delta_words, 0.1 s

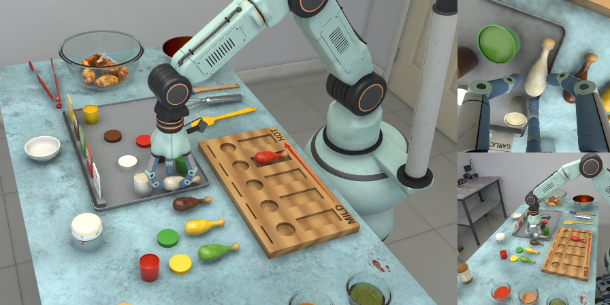R -80 836 980, 1 100 0, 17 0 -98, 44, tips 0 -30 146, 26 15 146, -26 15 146. Base. Camera 871, 4 61 79, 100 -7 0

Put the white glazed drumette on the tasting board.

R down 4 close 6t500504500i499499500m503498500 B500500500
